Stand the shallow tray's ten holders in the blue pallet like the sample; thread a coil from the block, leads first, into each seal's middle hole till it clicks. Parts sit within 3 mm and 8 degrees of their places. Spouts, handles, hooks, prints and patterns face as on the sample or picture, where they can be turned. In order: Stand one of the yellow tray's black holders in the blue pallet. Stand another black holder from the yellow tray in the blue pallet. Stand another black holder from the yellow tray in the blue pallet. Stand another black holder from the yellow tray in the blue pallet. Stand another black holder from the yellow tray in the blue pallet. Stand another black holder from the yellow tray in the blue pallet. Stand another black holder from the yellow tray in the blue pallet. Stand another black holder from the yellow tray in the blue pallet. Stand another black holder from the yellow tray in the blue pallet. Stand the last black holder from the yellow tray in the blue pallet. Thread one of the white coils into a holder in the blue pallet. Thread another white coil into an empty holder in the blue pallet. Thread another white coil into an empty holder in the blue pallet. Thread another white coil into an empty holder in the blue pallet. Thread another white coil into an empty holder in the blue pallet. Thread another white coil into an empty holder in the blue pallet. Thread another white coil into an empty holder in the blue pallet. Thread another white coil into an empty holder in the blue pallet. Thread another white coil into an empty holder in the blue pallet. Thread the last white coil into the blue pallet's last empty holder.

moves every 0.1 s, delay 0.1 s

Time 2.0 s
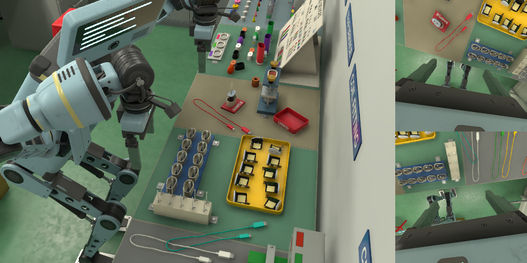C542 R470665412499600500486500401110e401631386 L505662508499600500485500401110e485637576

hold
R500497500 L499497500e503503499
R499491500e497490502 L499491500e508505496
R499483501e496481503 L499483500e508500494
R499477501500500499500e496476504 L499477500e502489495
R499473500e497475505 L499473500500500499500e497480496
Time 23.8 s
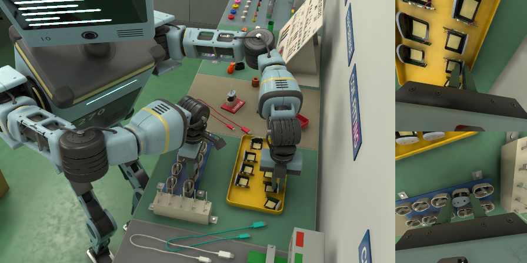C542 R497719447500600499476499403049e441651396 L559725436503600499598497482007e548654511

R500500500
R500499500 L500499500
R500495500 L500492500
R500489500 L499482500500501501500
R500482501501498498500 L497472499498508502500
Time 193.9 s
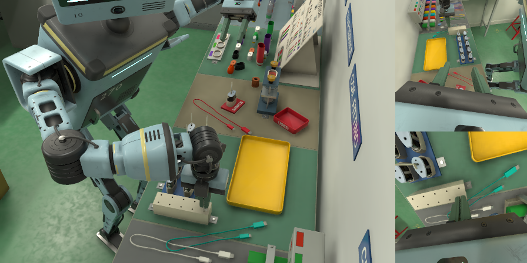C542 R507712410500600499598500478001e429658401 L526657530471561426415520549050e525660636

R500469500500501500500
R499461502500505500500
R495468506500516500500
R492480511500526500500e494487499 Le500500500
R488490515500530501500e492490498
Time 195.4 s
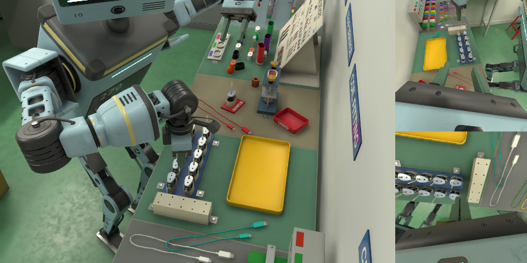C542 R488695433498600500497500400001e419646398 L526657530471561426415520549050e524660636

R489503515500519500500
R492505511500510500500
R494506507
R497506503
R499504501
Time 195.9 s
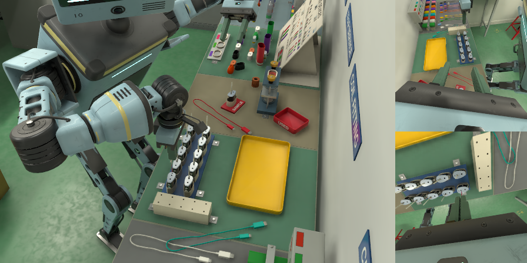C542 R484697438499600500479499402001e418646398 L526657530471561426415520549050e525660636

R500502500
hold
hold
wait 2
R500503501
R500506501
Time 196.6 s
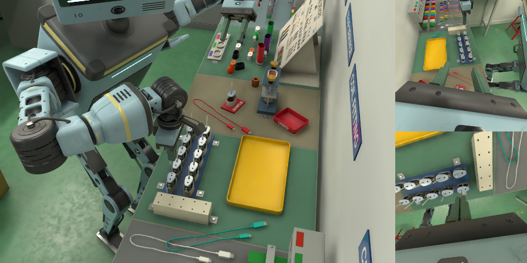C542 R484698438499600500479500402001e418646398 L526657530471561426415520550050e525660636

R500507500
R500506500
R500509500
R500513500
R500515499
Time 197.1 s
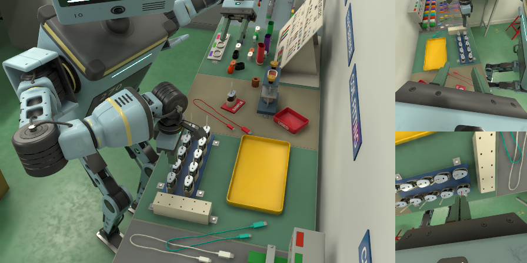C542 R484703438499600500479500402001e418649397 L526657530471561426415520549050e525660636

R500514499
R499512499
R499510499e500502500
R500507499
R501504500
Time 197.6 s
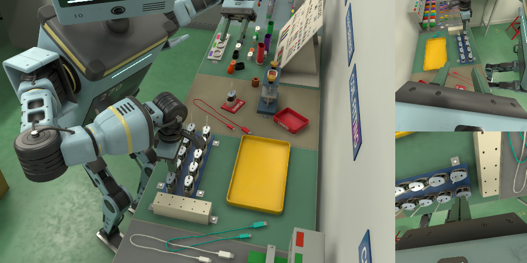C542 R484709438499600500479500402001e418651397 L526657530471561426415520549050e525661636

R500503500
R500502501500501501500
R500501501
R500500501500500500500
hold
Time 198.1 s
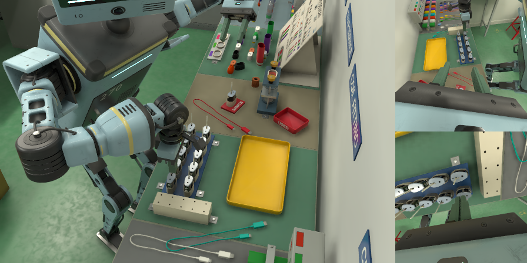C542 R484710438498600500479500402001e419652397 L526657530471561426415520549050e525661636

hold
R500502500
R500505500
R500506500
R500507500
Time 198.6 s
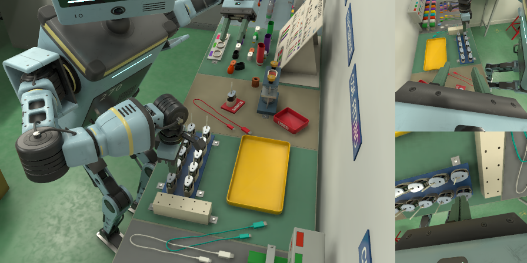C542 R484710438499600500479500402001e419652397 L526657530471561426415520550050e525661636

R500502500
R500497500
R500496500
R500497500
hold
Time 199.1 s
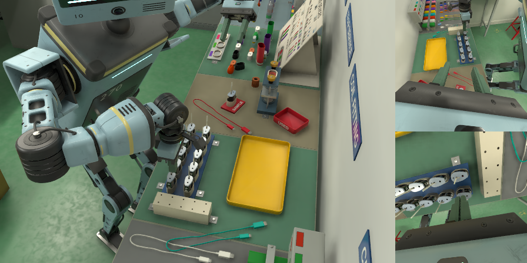C542 R484709438498600500479500402001e419652397 L526657530471561426415520549050e525661636

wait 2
R500502500
R500505500
hold
R500501500500500500513
hold
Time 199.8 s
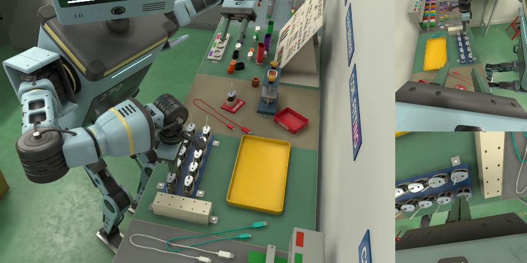C542 R484710438498600500479500402001e419652397 L526657530471561426415520549050e525661636

hold
hold
R500498500
R500488500
R500476500
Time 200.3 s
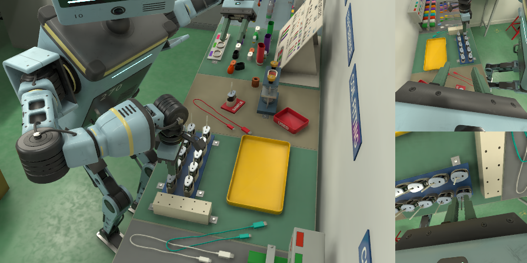C542 R484709438498600500479500402014e419652397 L526657530471561426415520550050e525661636

R499463501e498480503
R498455502500500500526e497476504
R495454504e497476505
R492460507
R492469507
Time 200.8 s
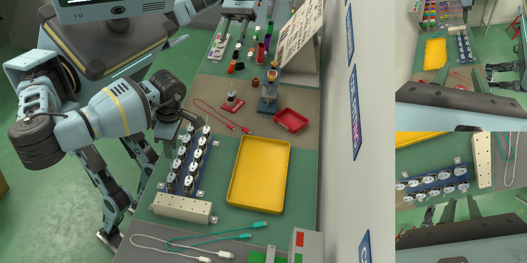C542 R482688439499600500479500402040e417640399 L526657530471561426415520550050e525660636

R493481505
R496491502
R499497501
hold
hold
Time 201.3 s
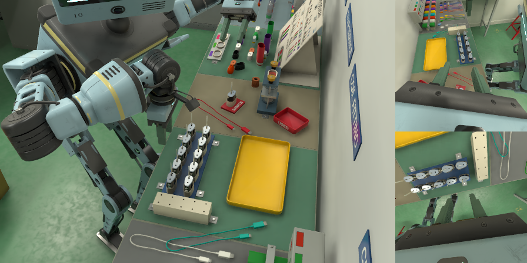C542 R480681441498600500478500402040e416638399 L526657530471561426415520550050e525660636

hold
hold
hold
hold
hold
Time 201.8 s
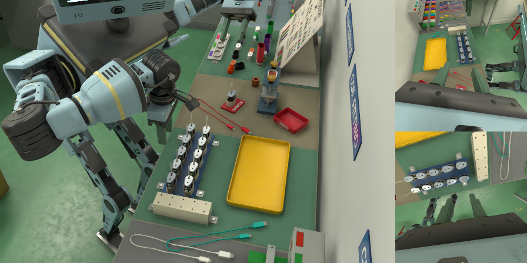C542 R480681441498600500478500402040e416638399 L526657530471561426415520549050e525660636

hold
hold
hold
hold
hold
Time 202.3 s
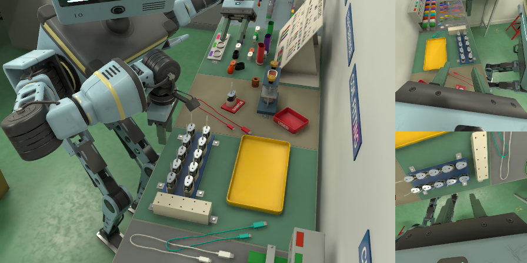C542 R480681441498600500478500402040e416638399 L526657530471561426415520549050e525660636

done
